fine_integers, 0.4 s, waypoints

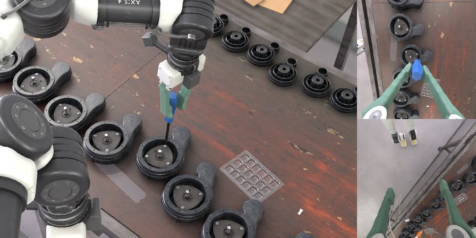R 425 86 405, 0 0 -100, 0 100 0, 124. L 631 558 203, -9 7 -99, 81 58 -4, 23. Camera 503 -343 1241, 10 64 -77, 99 -12 3
42472,8567,40537,32,31395,25,12400,63093,55847,20330,-13907,-26890,-266,2320

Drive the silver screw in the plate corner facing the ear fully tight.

42450,8587,40531,28,31396,25,12400,63405,56027,20321,-2468,-30246,-873,0
